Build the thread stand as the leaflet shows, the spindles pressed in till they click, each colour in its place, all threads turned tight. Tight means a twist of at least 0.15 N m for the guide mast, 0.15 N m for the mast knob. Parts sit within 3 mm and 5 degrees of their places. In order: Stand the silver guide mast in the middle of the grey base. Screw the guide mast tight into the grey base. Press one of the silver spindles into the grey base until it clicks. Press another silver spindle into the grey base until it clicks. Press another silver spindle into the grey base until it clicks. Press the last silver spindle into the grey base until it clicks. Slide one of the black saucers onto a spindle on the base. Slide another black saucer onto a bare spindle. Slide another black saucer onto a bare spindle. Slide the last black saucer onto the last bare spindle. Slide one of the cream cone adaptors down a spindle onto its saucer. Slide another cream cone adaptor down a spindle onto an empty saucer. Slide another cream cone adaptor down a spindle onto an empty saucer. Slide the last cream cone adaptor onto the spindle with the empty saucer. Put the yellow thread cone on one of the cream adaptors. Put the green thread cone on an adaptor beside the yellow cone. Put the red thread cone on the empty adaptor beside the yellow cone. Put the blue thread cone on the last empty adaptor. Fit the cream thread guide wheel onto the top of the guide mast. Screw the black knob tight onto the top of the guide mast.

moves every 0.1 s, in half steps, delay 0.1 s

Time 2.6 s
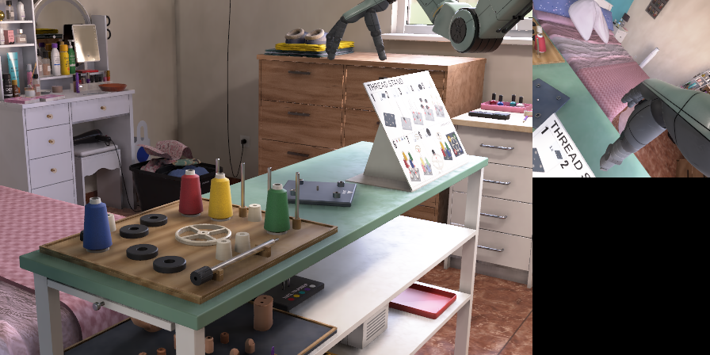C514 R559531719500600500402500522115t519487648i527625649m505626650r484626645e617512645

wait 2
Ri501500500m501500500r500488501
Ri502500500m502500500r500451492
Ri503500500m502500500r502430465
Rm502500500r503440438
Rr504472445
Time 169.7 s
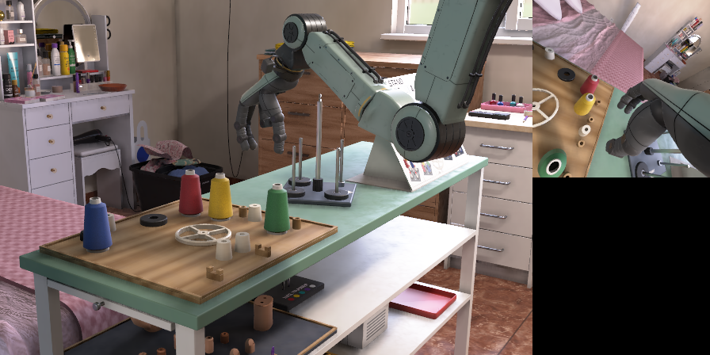C514 R489572609507600497424507565072t519511649i531601650m508601650r487548580e564549537

R418500491498464506500
R416500489498464506500
R418500489500464506500
R418502489500462506500
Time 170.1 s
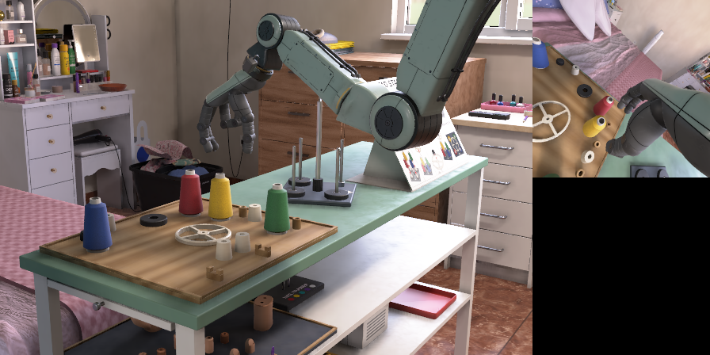C514 R471572607505600498409505541072t519511649i531601650m508601650r487548580e555545544

R418502489500462506500
R420504487500464506500
R422508487500464508500
R424512487500464508500
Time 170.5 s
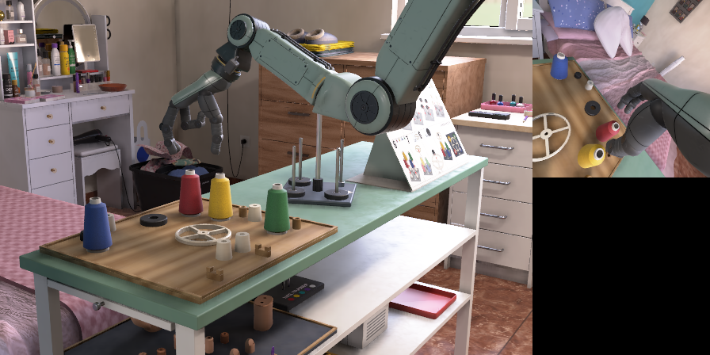C514 R456572605502600499401503517072t519511649i531601650m508601650r487548580e544539551

R428520487500466508500
R436530487502468506500
R452540489502472504500
R470548490502480504500
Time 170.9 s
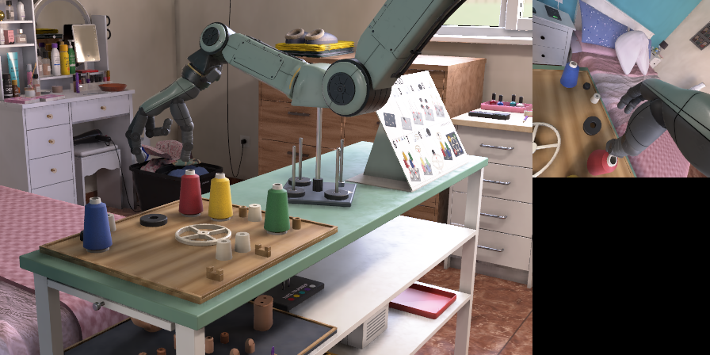C514 R440578602499600499400499491072t519511649i531601650m508601650r487548580e535531556

R486546492500488502500
R498536494
R502520496
R502508498502500502500
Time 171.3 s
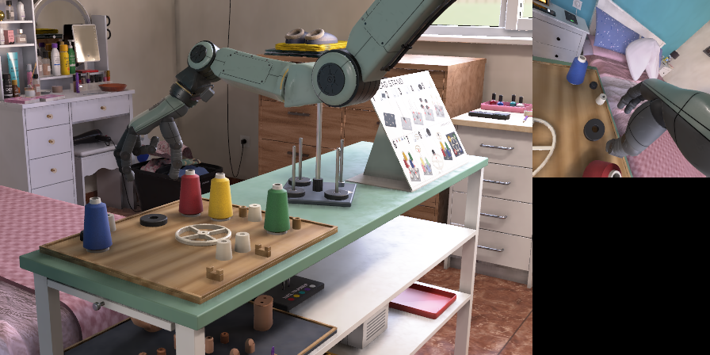C514 R438587600499600499401499483072t519511649i531601650m508601650r487548580e534530556

hold
hold
R500520488
R502542474
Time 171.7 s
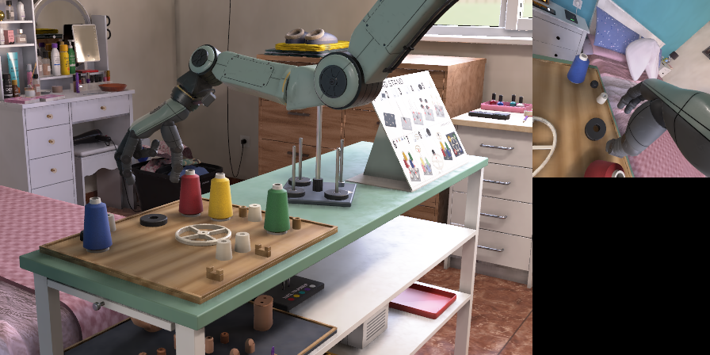C514 R438587600498600500401498483072t519511649i531601650m508601650r487548580e535531555

R504552472
R504552476
R504552486
R502546498
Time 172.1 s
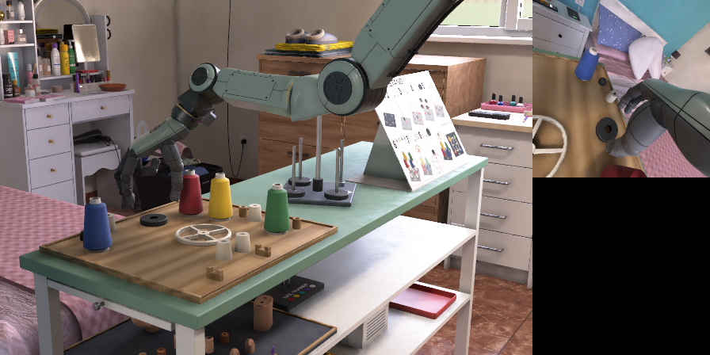C514 R439599594498600500401498483072t519511649i531601650m508601650r487548580e536534552

R500536502
R500526500
R500512498
hold
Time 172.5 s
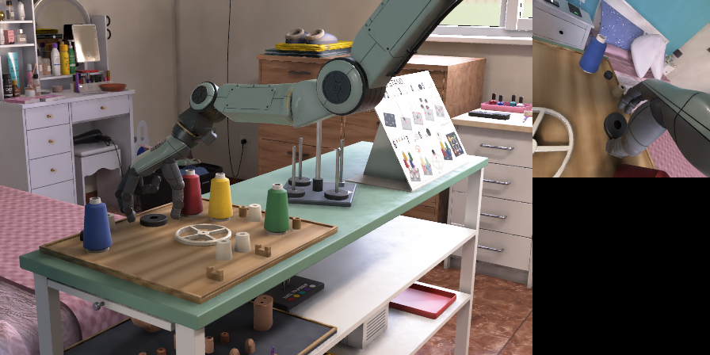C514 R439606594498600500401498483072t519511649i531601650m508601650r487548580e535533553

R500500500
hold
Rt500501500i500498500m500498500
R500502500t500504500i500495500m500495500
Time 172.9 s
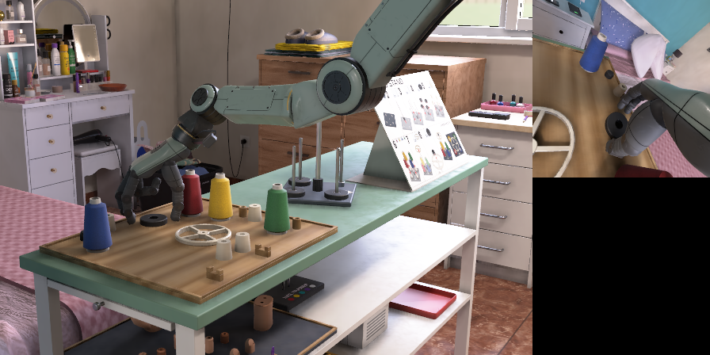C514 R438606594498600500401498483071t519511649i531601650m508601650r487548580e535533553

R500504500
Rt500504500i500495500m500495500
Rt500504500i500495500m500495500
Rt500504500i500495500m500495500
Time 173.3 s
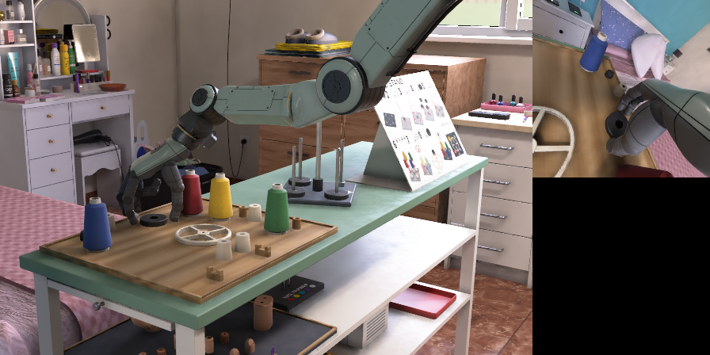C514 R439607594498600500401498483062t519514649i531595650m508595650r487548580e535533553

Rt500504500i500495500m500495500
R500502500t500505500i500495500m500495500
Rt500505500i500495500m500495500
Rt500505500i500494500m500495500
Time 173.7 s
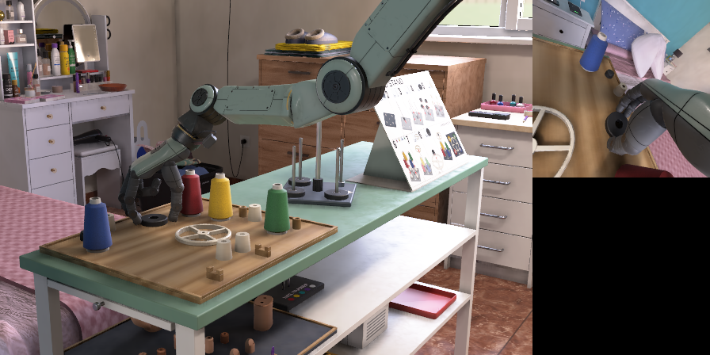C514 R439607594498600500401498483052t519517649i531588650m508588650r487548580e535533553

Rt500505500i500494500m500495500
Rt500502500i500499500m500499500
Rt501506499i499499499m500499499r500500499
Rt501511499i499497499m500498499r500500497
Rt501513499i499495499m500496499r500500496
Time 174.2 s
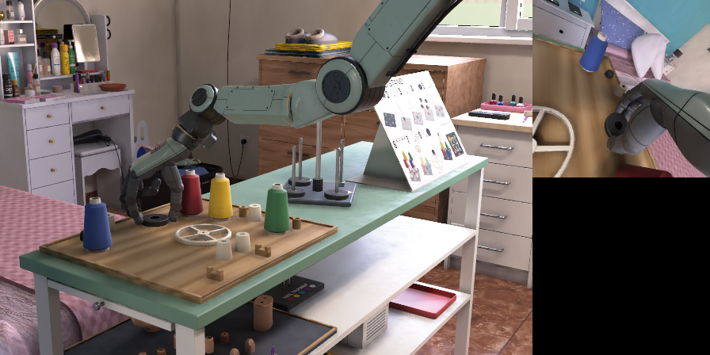C514 R439607594498600500401498483050t519517649i531586650m508587650r487548579e535533553

Rt501511499r500500496
Rt500512499i499493499m500494499r500500496
R500498500r500500497
R500482500r500500497
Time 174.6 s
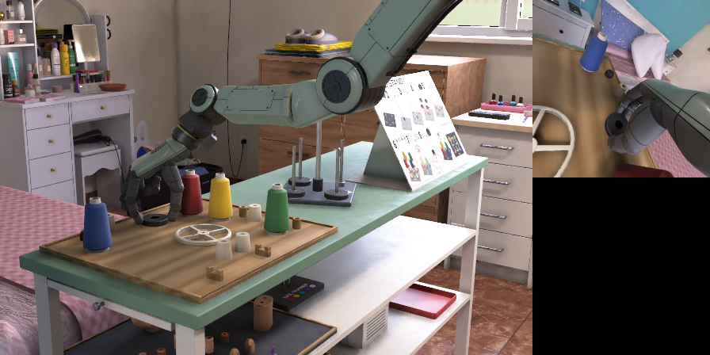C514 R439606594498600500401498483048t519518649i531586650m508586650r487548574e535533553

R500462502r500501497
R500442502498502502500
R504430504496506502500i500494499r500501497
R510418508496510504500
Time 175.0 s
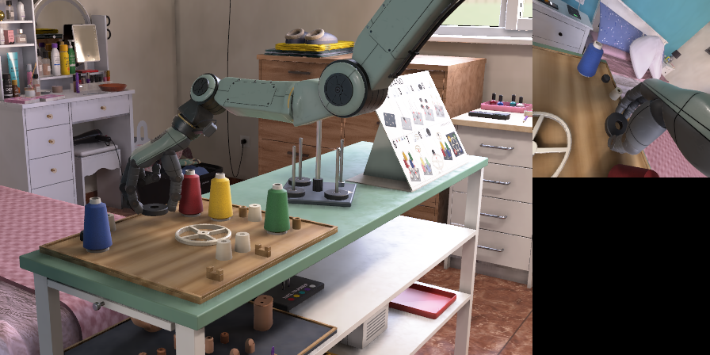C514 R439597595497600500401497484048t519518649i531585650m508586650r487549571e538535552

R518412516496514504500
R530410526496518502500r500502498
R541416537496520502500
R551426547496522502500
